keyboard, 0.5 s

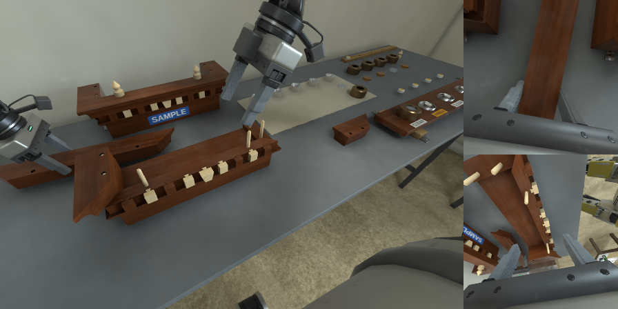R 10 198 317, -43 88 -19, 41 0 -91, 80. L -430 380 345, 31 94 12, 37 0 -93, 60. Base. Head -24 46. Camera 1228, 0 72 69, 100 0 0

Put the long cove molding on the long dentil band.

L> d1 r90 s2 x10
